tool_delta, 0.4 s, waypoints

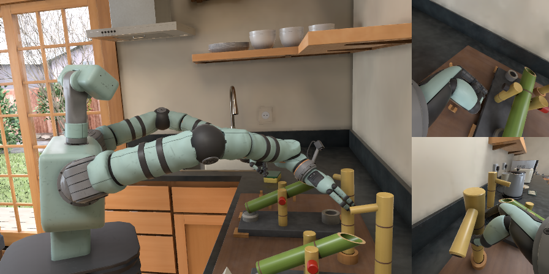R 344 361 890, 72 70 -3, -4 0 -100, 27, tips 13 19 104, 17 58 105, 3 58 105. L 183 383 1242, 20 53 -83, -83 -36 -43, 0, tips 18 -37 67, 15 -40 104, 5 -37 63. Base. Camera 538, -1 18 98, 100 6 0

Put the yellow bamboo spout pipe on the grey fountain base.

R514500486500500500485t501511498i500493498m500496499 L500500500t500500500i500501501m500500500 B500500500
